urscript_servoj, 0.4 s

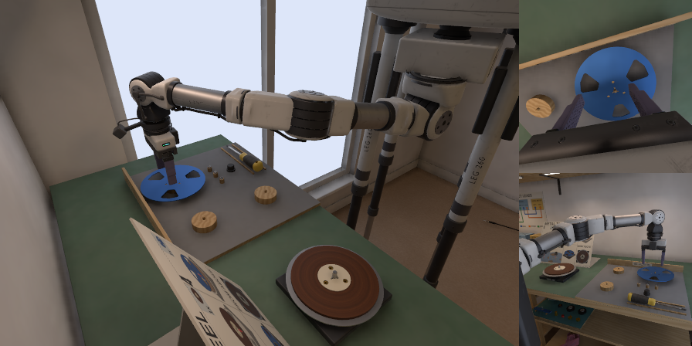R joints 21 102 95 53 77 92 -55, 688 -498 80, 0 -1 -100, -32 -95 1, 80. Torso joints 549. Camera 1074 124 520, -66 -52 -55, -61 79 -1
servoj([0.3687, 1.7723, 1.6612, 0.9295, 1.3519, 1.6118, -0.9638])
rq_move(69)
set_torso([0.549])

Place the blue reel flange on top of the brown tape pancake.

servoj([0.4517, 1.7362, 1.6884, 0.8124, 1.3721, 1.6038, -0.9527])
